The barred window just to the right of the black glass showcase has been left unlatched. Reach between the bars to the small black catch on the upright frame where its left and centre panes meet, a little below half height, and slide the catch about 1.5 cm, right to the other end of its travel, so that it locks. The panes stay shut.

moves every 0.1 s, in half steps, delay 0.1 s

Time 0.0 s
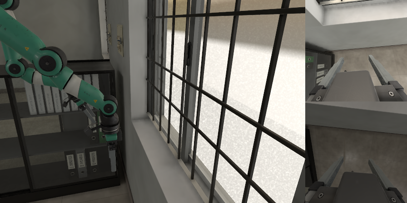C520 R464634432500600500529500404080e421530423 L419633533546588514529500404080e338553508

hold
B504503500
B514511500
B527521500
B536528500
B537528500
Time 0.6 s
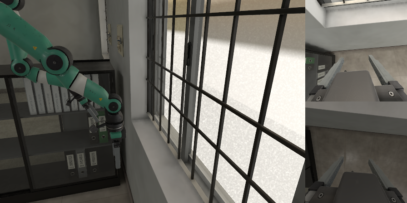C520 R469634439500600500529500404080e425530428 L423633540546588514529500404080e341553513

B528522500
B514511500
hold
hold
hold
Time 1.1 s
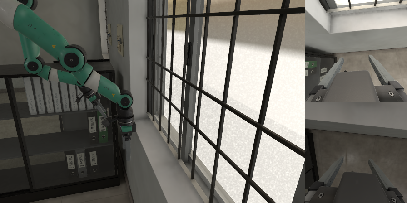C520 R476634449500600500529500404080e433530441 L431633550546588514529500404080e350553525

hold
hold
hold
R512498504501500496460
R529496508503500490460e488508499
R556488518505500476460e471526496
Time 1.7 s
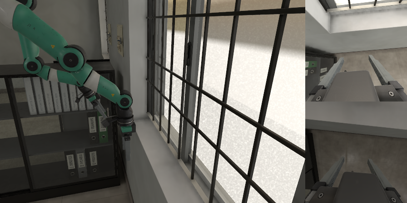C520 R476634449501600500529500404067e433530440 L430633550546588514529500404080e349553525

R577478526508500464460e458540497
R591464531510500455460
R593452532511500451469
R588440531511500451500
R581430531512500452500
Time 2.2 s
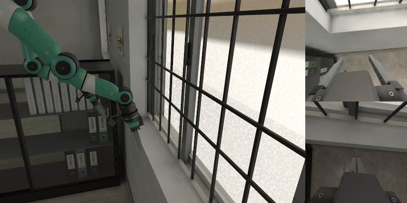C520 R493628454528596506529498404000e426537439 L430633550546588514529500404080e349553525

R574418531512500452500
R565408529512500452500
R556398528512500452500
R550390526514498453500
R541380525514498453500
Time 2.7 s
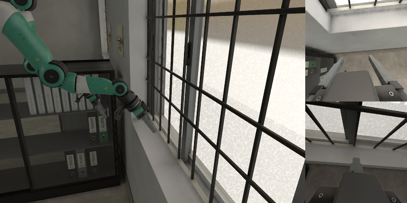C520 R507610460558580513528496404000e415544438 L430633550546588514529500404080e349553525

R534370524514498453500
R525362523514500453500
R518358520515500454500
R510354517515498454500
R501352516514498456500
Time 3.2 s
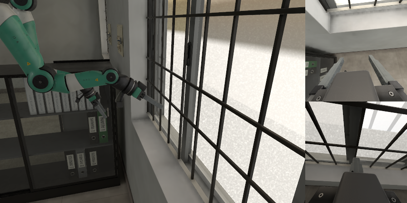C520 R513582465581555521527497404000e405548437 L430633550546588514529500404080e349553525

R497350515513498458500
R491352513515498459500
R489352509514498460500
R487352508514498460500
R489352509512498462500
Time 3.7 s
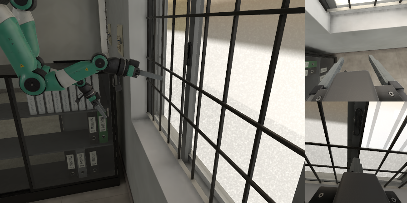C520 R512550467593527526528498404000e398551435 L430633550546588514529500404080e349553525

R495354511514498463500
R511360515513498468500
R532374518511498474500
R551406522506498482500
R561438521
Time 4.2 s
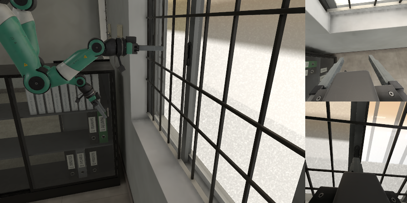C520 R513522470596503529529500404000e402550436 L430633550546588514529500404080e349553525

R553468518
R538482512
R521492505
hold
R503500500
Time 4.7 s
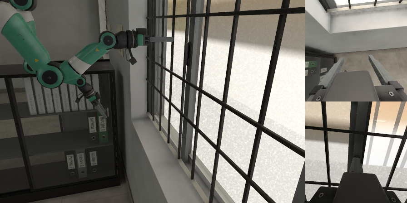C520 R522515473596500529529500404000e412545440 L430633550546588514529500404080e349553525

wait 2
R509506501
R519512501502500501500
R536516504
R549518508
R558512512
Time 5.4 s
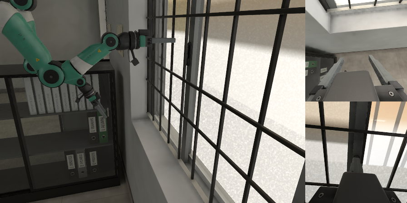C520 R525517473596500529529500404000e414544440 L430633550546588514529500404080e349553525

R560506516
R551502514
R536500511
R520500507
hold
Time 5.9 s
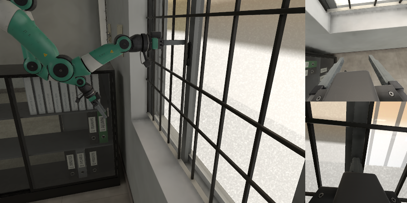C520 R536518476596500529529500404000e422539442 L430633550546588514529500404080e349553525

hold
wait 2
R504500501
R510498503
R514498505
R514496505
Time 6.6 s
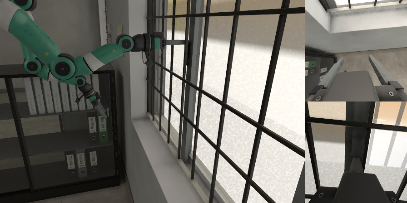C520 R538518477596500529529500404000e423538443 L430633550546588514529500404080e349553525

R512496504
R515496503
R500500500
hold
hold
